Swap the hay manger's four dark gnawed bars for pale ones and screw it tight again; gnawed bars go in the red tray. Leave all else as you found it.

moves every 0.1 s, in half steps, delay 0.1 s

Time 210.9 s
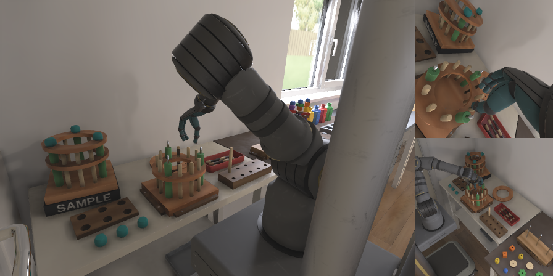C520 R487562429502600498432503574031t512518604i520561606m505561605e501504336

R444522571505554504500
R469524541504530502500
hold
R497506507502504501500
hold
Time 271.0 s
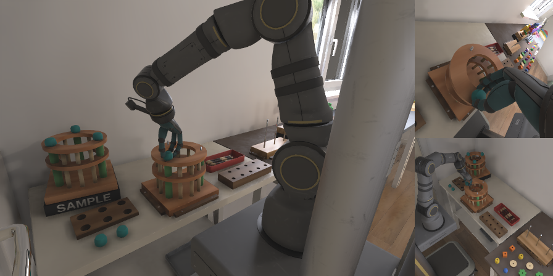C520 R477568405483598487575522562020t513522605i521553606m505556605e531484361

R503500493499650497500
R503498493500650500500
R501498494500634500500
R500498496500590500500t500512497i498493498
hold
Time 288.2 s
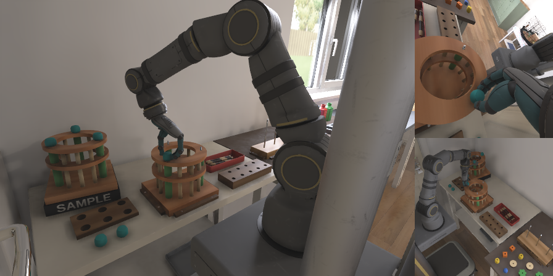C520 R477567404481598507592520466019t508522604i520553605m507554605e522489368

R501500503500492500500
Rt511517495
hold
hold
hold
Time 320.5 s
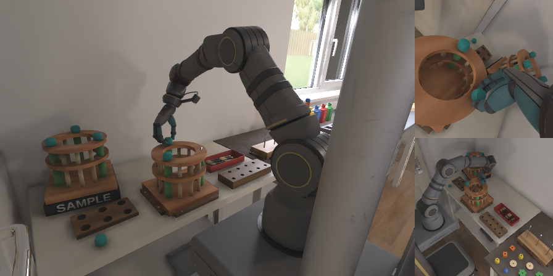C520 R472568434519598510414521454021t512522604i520555605m505555605e523494380

R500498504500642500500
R502500505500642500500e509466434
R502498505502644501500
R502500505502644501500
R503500504502642501500
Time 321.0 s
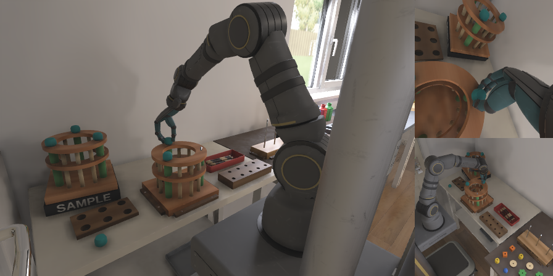C520 R472568435518598488418522553021t512522604i520556605m505555605e525487367

R505500504502642501500
R505500504500642500500e437522437
R505500503501644498500
R505498503502644496500
R504498500502644496500
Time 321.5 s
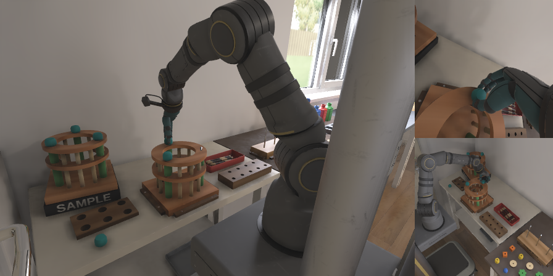C520 R472568435498597478504522597021t513522604i520556605m505555605e512492355

R504498500502644496500
R504498500502644496500
R505498498502644496500
R505500498501644498500
R504500497501644498500
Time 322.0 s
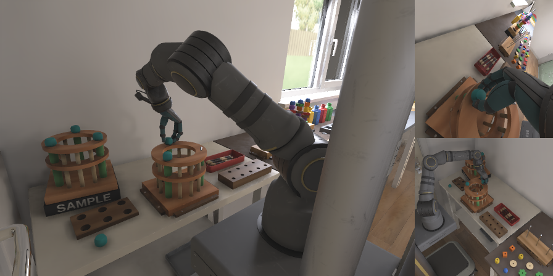C520 R472568435481598491587522544021t512522604i520555605m505555605e498507357

R504500497500642500500
R502500496498642499500
R502500496498640499500
R501498498496606498500
R503498499498560499500
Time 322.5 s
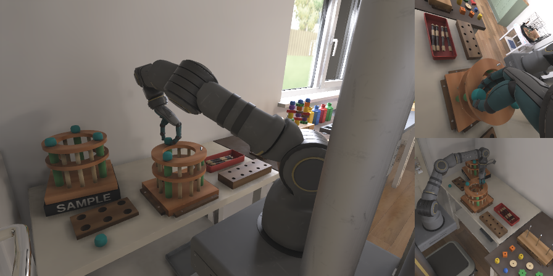C520 R472568434482598511584522450021t512522604i520555605m505555605e496516372

R503498499498522499500
hold
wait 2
Rt502508498i500497499m500496498
Rt500501500i500499500m500499500
R504498502500496500500t500499500i500501500m500501500
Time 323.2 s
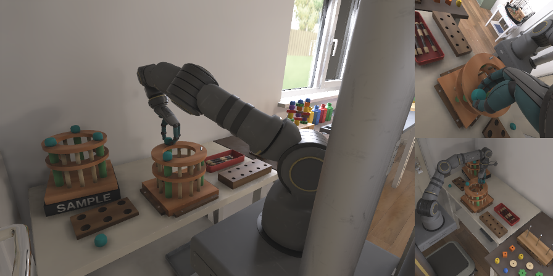C520 R472568434483598513579521442021t512521604i520555605m505555605e496517373

Rt500499500i500502500m500502500
R501500503500478500500t500499500i500503500m500503500e494504488
R501500503500436500500t500498500i500503500m500503500
R503500504500394500500t501497500m500503500
R502498505500368500500
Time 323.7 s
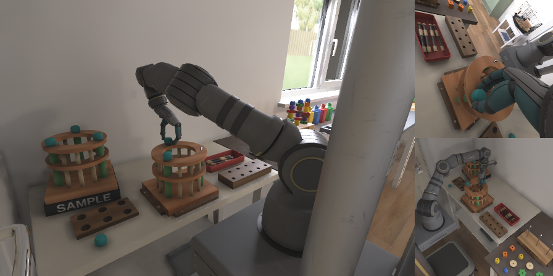C520 R472568435481598509589521460027t511519605i520558605m505559606e495517371

R502498505498358499500t500499500m500502500
R500498504499356497500t501500500i500501500m500501500
R500500504501356498500e531440435
R498500504501356498500t501501500
R498500504500356500500
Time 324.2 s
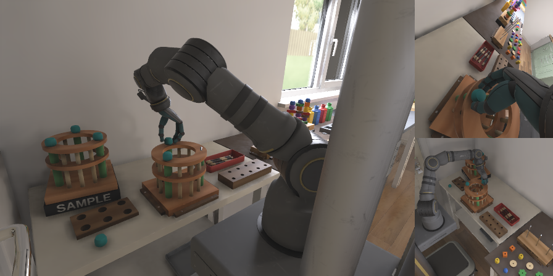C520 R472568435482598488580521556030t512517605i520560605m505561605e498507357

R496498503500356500500
R495500502500356500500
R495500502502356501500
R496498500502356501500
R496496500502356501500
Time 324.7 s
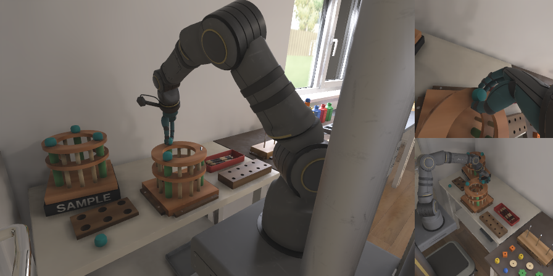C520 R472568435502598478491522597030t513518605i520560605m505561605e513492356

R496496500502356501500i500501500
R498496499502356501500
R498496499499356502500
R499498497499356502500e505518560
R499500497497356501500
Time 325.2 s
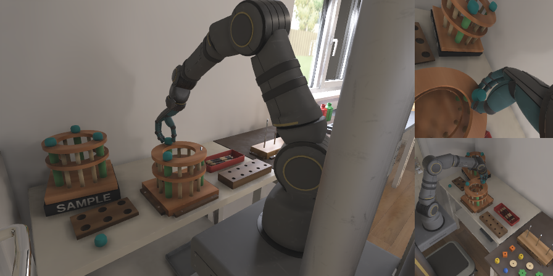C520 R472568434521598494407522531030t513518605i520561605m505561605e526488370

R500500496499356502500
R502500496499356502500
R504500497497356501500
R505500498497356501500
R505500498498356499500
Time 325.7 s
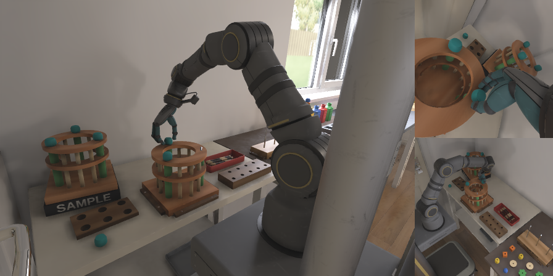C520 R472568434517598513421522442030t513518605i520561605m505561605e523494380

R507500499500356500500
R506500501500356500500e462552528
R506500501498358499500
R505500503498358499500
R504500500498374499500
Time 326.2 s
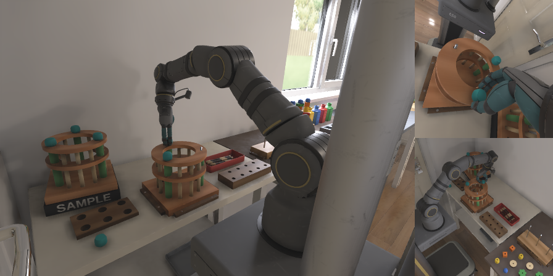C520 R472568434495598521522521405030t513518605i520561605m505561605e515507389

R504498502500418500500
R502498501500460500500
hold
hold
hold
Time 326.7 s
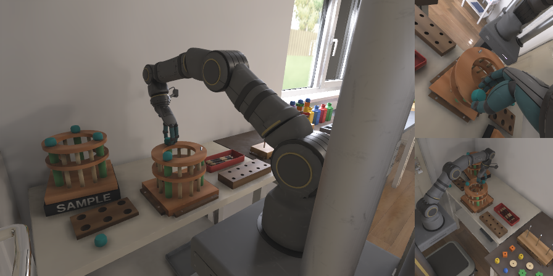C520 R472568434488598517555521419030t513518605i520561605m505561605e513508389

Rt500502500i500499500m500498500
R500500500500502500500t500506500i500496500m500495500
Rm500495500
R500500500500504500500t500505500i500496500m500495500
R502500501500510500500t500499500i500496501m500499500
R500500500500546500500i500496500
R498500499500590500500t500504499i499500500m500497499
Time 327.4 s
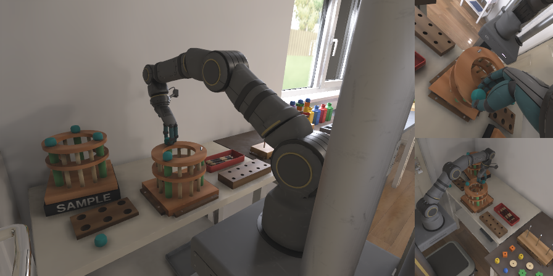C520 R472568434489598518551521417024t513520605i520556606m505557606e514508389

R496500500500626500500t501512497i499498499m500494498
R496498500499642502500t501517496i499495498m500491497e528464487
R497498501499648502500t503519495i499492498m499491497
R497498501499650502500i499492498
R496498503500650500500
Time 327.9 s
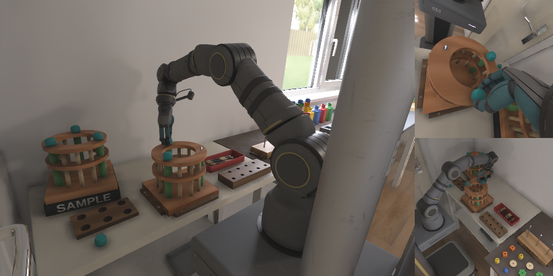C520 R472568434506598520475521406021t511522604i520555605m506555605e518503388

R496498503500650500500
R498498504500648500500
R498498504501648503500
R500498504501648503500
R502498505502650501500
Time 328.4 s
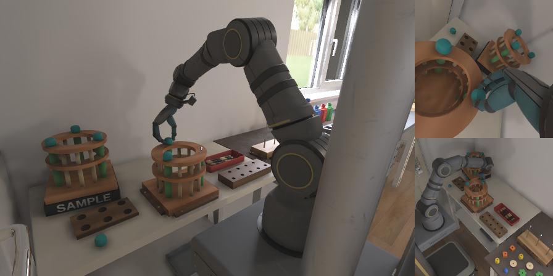C520 R472568434521598502403521490020t511523605i520555605m505555605e525490374

R502500505500648500500e495476431
R502500505500648500500
R503500504502648501500
R505500504502648501500
R504498502503632499500
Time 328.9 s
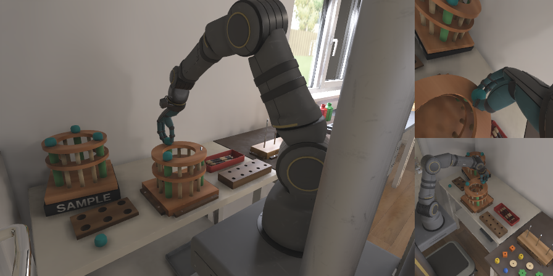C520 R472568435512598481446522581020t512523605i520556605m505555606e521488361

R504498502503610499500
R504498502503592499500
R504498502503584499500e443538471
R504498502501582498500
R504500502501582498500t503516495m500493497
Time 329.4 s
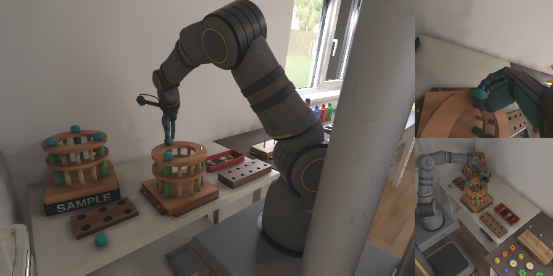C520 R472568435497598479512521597020t512523605i520556605m505555606e512493355

R504500502501582498500t504518494i499492497m500492496
R504500502500582500500
R504498500500582500500
R504498500500582500500
R504498500500582500500
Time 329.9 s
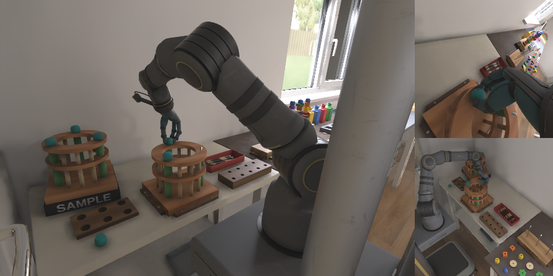C520 R472568435486598484565521573020t512523604i520555605m505555605e502502354

R504498500500582500500
R504498500500582500500
R504498500500582500500
R504498500500582500500
R504498500498582499500
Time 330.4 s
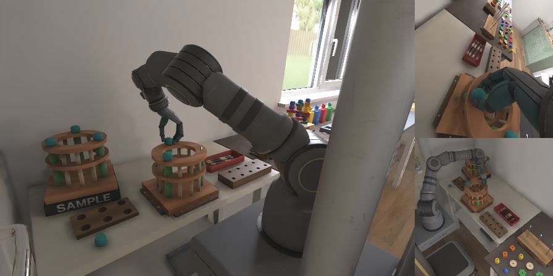C520 R472568434479598497596521517020t511523604i520556605m505555605e496511362

R504498500498582499500
R503498499498582499500
R503498499499568502500
R504500500499550502500
R504500500499536502500
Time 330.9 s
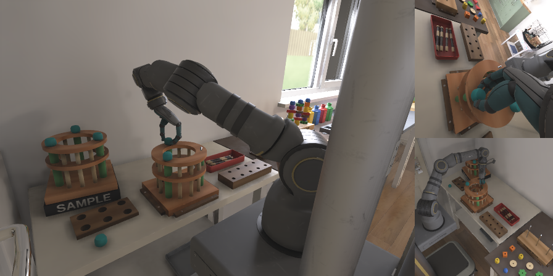C520 R472568434481598507592520467019t510523604i520555605m505555605e495516369

R502498501500498500500t508518495
hold
hold
hold
hold
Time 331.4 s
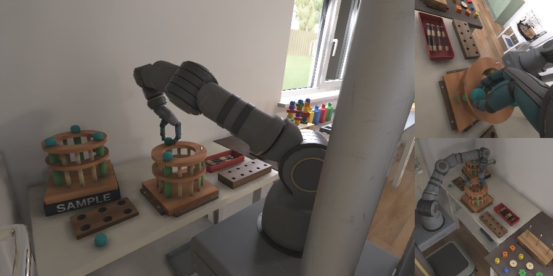C520 R472568434481598509590521462019t510523604i520555604m505555605e496516370

R504498502500498500500t507515496m500493498
R504498502500496500500t503507498i499497499m500497499
R504498502500494500500t500499500i500501500m500501500
hold
R502496501t500499500i500502500m500502500
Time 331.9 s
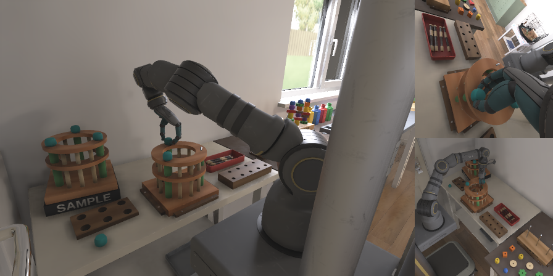C520 R472568434481598508591520464022t510521604i520556605m505555605e496516370

R500490500499496502500t501499500i500503500m500503500
R498462495500488500500t501496500i500505500m500505500
R493434483499474497500t502491500i500510501m500509500
R474430443498446495500i500507501
R456446402499418493500m501506500
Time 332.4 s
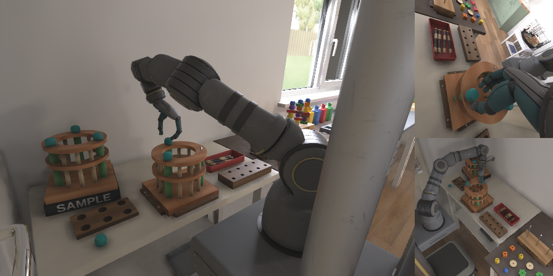C520 R471559431481598505595520478038t512514605i521565605m505564605e497512366

R442472366500398491500t501498500i500502500
R437488353501390489500e527454355
R436496350502388487500
R435498349503388488500
R435498349506390492500
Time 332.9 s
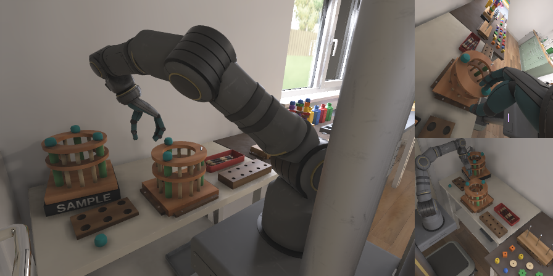C520 R458556401490599494584512552042t512512605i521567605m506567605e503502338

R435502347506390492500
R435508347508390493500
R437524353509390495500
R447560375510390498500
R460600403510392498500
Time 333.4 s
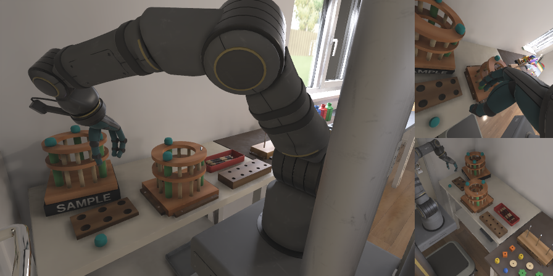C520 R445558372499600495528505596042t512512605i521567605m506567605e513497325

R475632441507410499500
R490646471504432500500
R499634493502462501500
R502608501
R502566505499496502500
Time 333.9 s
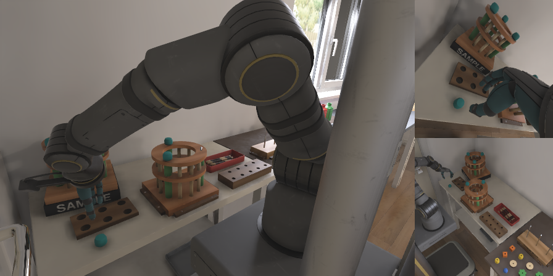C520 R441587361501600500473500596042t512512605i521567605m506567605e515501317

hold
hold
hold
hold
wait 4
R500528504t500506500i499495500m500495500
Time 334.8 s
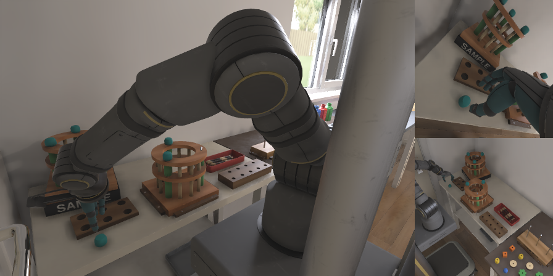C520 R441591362501600500473500596042t512512605i521567605m506567605e514502316

R499556506
R499574506i500495500
R501570503499500502500t500505500i500495500m500495500
R501552503t500504500i500495500m500496500
R502536501t500504500i500495500m500496500
